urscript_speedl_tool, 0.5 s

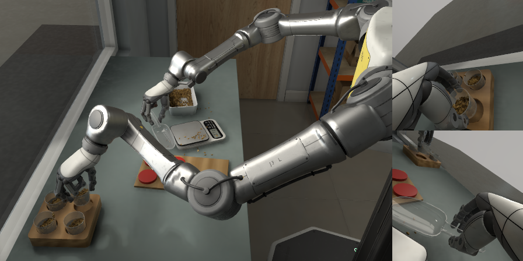R -151 814 1124, -8 98 -17, -91 -14 -39, 15, tips 16 35 134, 26 66 135, 7 66 135, -11 47 60. L -323 767 721, 0 100 0, 82 0 58, 46, tips 13 -18 134, 26 -80 135, 7 -80 135, -11 -47 60. Base. Camera 863, 0 61 79, 100 0 0

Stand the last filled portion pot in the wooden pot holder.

speedl(in_tool([-0.003, -0.002, 0.000, 0.00, 0.00, 0.00]), a=5) # right
rq_move(254) # right
set_thumb([-0.002, 0.000, -0.001]) # right
set_index([0.000, 0.000, 0.000]) # right
set_middle([0.000, 0.000, 0.000]) # right
set_ring([0.000, 0.000, 0.000]) # right
speedl(in_tool([0.002, 0.004, -0.001, 0.00, 0.00, 0.00]), a=5) # left
rq_move(178) # left
set_thumb([0.000, 0.000, 0.000]) # left
set_index([0.000, 0.000, 0.000]) # left
set_middle([0.000, 0.000, 0.000]) # left
set_ring([0.000, 0.000, 0.000]) # left
set_base([0.000, 0.000, 0.000])
